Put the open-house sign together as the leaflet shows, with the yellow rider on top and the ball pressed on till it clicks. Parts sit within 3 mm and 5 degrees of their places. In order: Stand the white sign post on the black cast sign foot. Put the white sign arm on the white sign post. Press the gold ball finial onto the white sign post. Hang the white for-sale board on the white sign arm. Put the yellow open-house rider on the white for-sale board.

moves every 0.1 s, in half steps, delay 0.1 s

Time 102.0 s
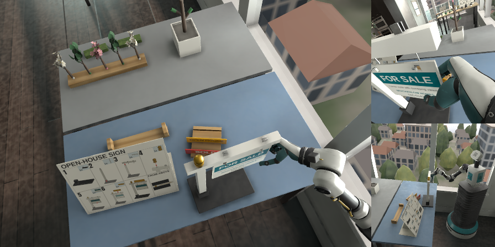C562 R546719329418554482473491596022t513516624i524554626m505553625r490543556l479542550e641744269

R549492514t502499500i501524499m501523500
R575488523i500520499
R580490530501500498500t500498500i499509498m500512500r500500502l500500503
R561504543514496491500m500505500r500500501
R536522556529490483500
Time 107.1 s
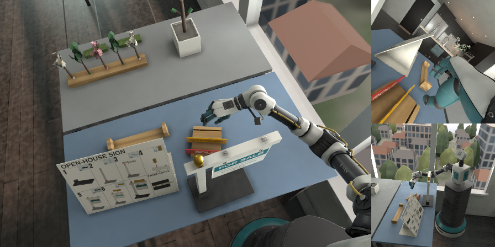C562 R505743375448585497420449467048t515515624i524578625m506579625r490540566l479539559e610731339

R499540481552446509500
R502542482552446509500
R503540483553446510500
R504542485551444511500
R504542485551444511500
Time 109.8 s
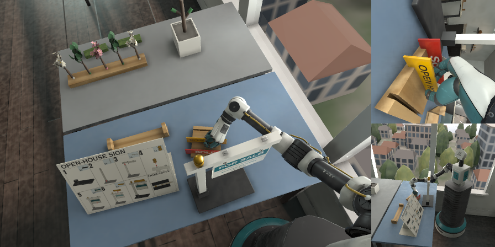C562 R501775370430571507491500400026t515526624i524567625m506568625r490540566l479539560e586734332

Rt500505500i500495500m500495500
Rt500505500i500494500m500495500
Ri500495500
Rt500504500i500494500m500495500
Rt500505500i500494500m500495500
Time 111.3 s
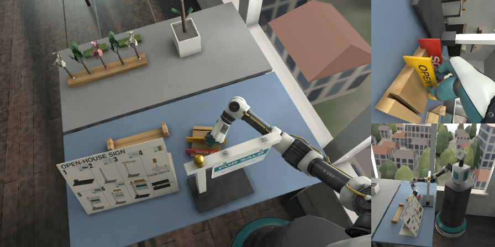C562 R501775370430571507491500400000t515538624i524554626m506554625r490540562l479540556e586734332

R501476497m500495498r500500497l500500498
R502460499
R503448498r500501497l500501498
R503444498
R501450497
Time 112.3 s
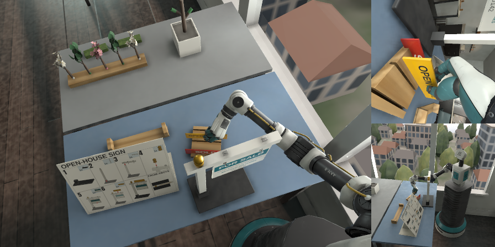C562 R501762370430571507491500400000t515538624i525553626m506554625r490542556l478541551e589732334

R502492496
R506472491498498501500
R513444487497496502500
R518410480496492501500
R523388473494490502500
R526368468494486502500
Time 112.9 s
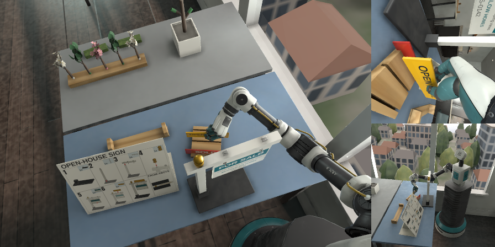C562 R504751367429571503494498400000t515538624i525553626m506554625r490542556l478541551e593729338

R530364463494486502500
R532358462496486501500
R532358459496486501500
R534360458496488501500
R536360456494488502500
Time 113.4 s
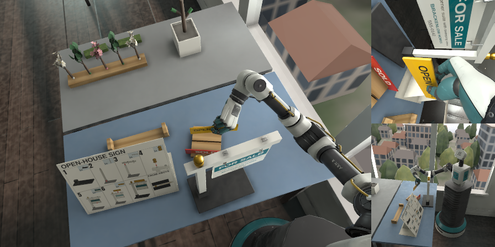C562 R512715357429570491506494400000t515538624i525553626m506554625r490542556l478541551e597719346

R536362454494488502500
R538364453491488501500
R538366450487488502500
R541366446481486501500t503512496i497492497r500501500
R542370440474484498500
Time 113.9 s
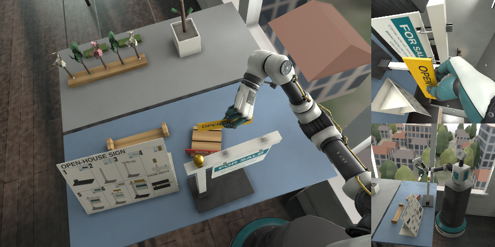C562 R520687347429568481515487402000t515538624i525553626m506554625r490542556l478541551e597705352

R542380438465482495500
R537404434453480491500
R532432433445478487500
R519478446449482486500
R510520464462488490500
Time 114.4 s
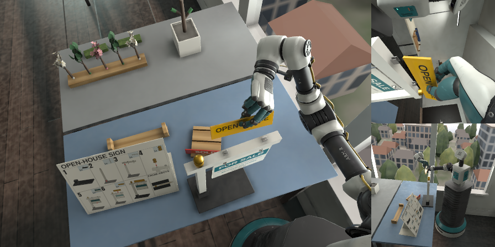C562 R529663331440561448527455415000t515538624i523553626m506554625r490543556l478541551e596701353

R502542482479494495500
R500542490
R501524494497500499500
hold
R501498497
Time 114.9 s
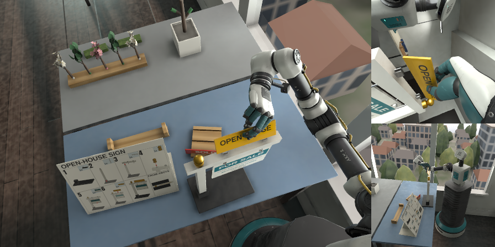C562 R530671328444555438528442423000t515538624i523553626m506554625r490543556l478541551e602706352

hold
hold
hold
R499504496500496500500
R497510495500494500500
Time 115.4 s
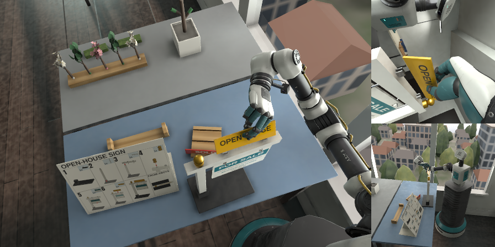C562 R530671328444555438528442423000t515538624i523553626m506554625r490543556l478541551e602706352

R495512496500494500500
hold
R499502498
R502500499
R502500499503500501500
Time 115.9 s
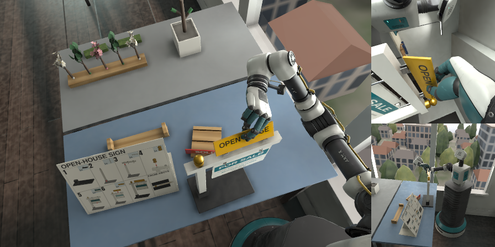C562 R529674328446555436530442424000t515538624i523553626m506554625r490543556l478541551e600708351

R501498497506500501500
R501496494509500503500t501512496
R503496493511500505500
R503496493509502503500
hold
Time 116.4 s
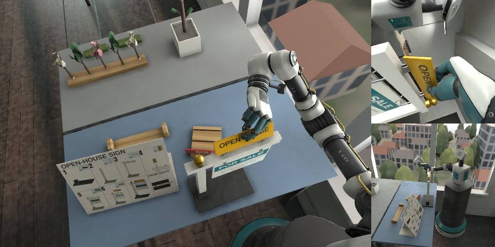C562 R529674328444558441531448420000t515538624i523553626m506554625r490543556l478541551e600707351

hold
R501496497
hold
R501496494507500503500
R502494492516500506500
R504492488527502508500
R505492487532502512500
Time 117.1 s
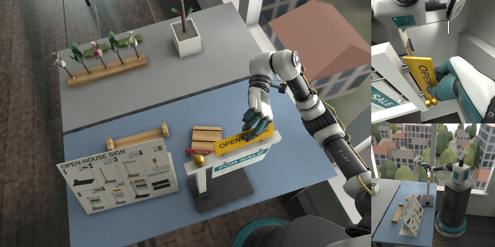C562 R529674327443560445532454417000t515538624i523553626m506554625r490543556l478541551e599706352

R506494484535502513500
R506496484535500513500
R506496484534500511500
R508500483532500512500
R506502484526502509500
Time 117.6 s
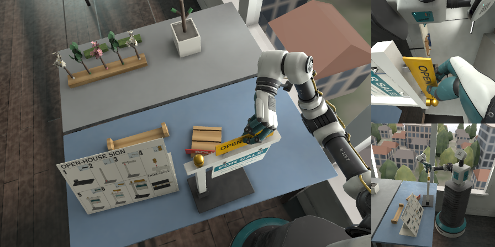C562 R530674325436567463534482408000t515538624i523553626m506554625r490543556l478541551e598703353

R504506485516502506500
R503506491
R501504494503500501500
hold
R499498496
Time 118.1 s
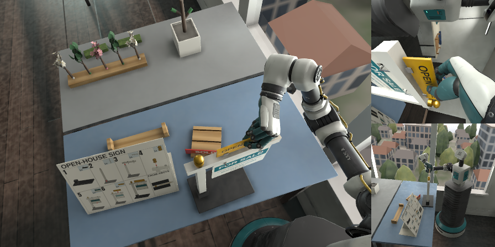C562 R531675324433568471534493406000t515538624i523553626m506554625r490543556l478541551e600703353

hold
hold
hold
Rt501506499i499496499m500497499
Rt501500500i500499500m500499500
Rt500498500i500502500m500502500
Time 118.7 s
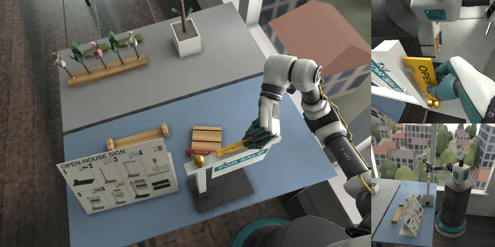C562 R531676323433568471534493406002t515537625i523554626m506555626r490543556l478541551e600703353

Rt500496500i500504500m500504500
Rt500490499i500512499m500511499r500499502l500499501
Rt500484499i500518499m500516499r500500504l500498505
Rt500488500i500514500m500513500r500499504l500499504
Rt500494500i500508500
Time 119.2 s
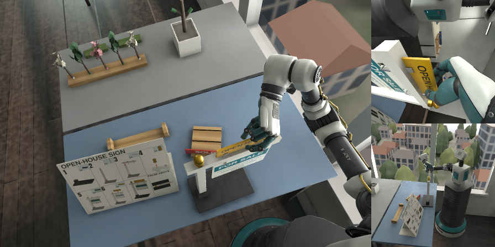C562 R531676323433568471534493406032t515523624i523570625m506570625r490543560l478540554e600703353

Ri500502500r500497504l501499504
Rr500498504l501499504
Rr500499504l501499504
Rr500500502
Rr500500502
hold
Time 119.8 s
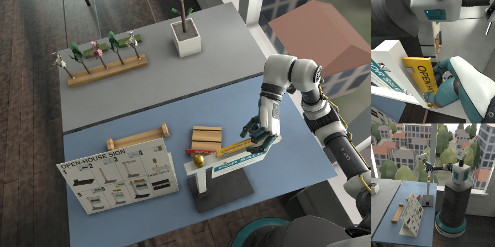C562 R531676323433568471534493406035t515522624i524572625m506572625r490540566l479539560e600703353

hold
R509476496t500488500i500512500m500512500
R519452492t500483500i500517500m500517500
R533428480m500515500
R542422462
R549424448t500497500
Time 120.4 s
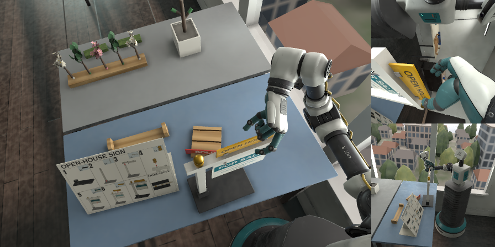C562 R537663319433568471534493406069t515505624i524589625m506589625r490540566l479539560e599696354

R549430438
R548442436
R542452438
R533464449
R524474460
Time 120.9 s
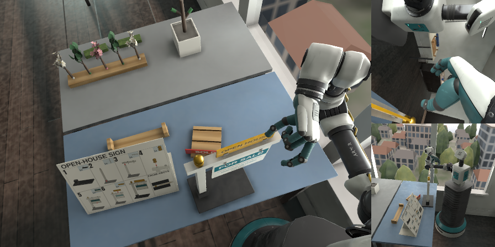C562 R547652307433568471534494406070t515504624i524589625m506589625r490540566l479539560e600688356

R513484477
hold
hold
hold
hold
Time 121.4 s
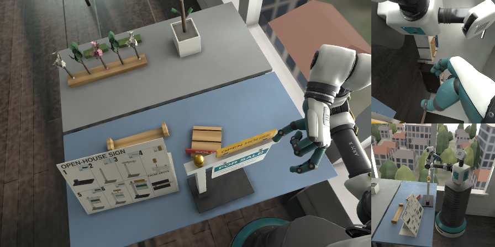C562 R549650305433568471534493406070t515504624i524589625m506589625r490540566l479539560e600686356

hold
R498498494
hold
hold
hold
hold
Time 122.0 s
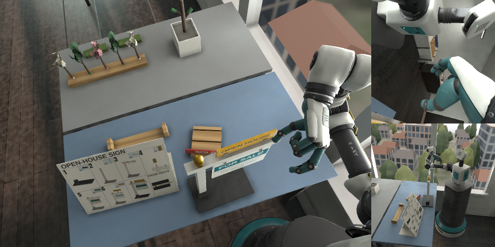C562 R548650304433568471534493406070t515504624i524589625m506589625r490540566l479539560e600687356

hold
hold
hold
hold
hold
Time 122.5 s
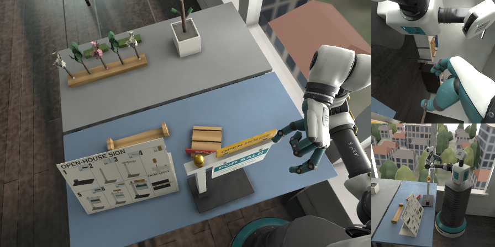C562 R548650304433568471534493406070t515504624i524589625m506589625r490540566l479539560e600687356

done
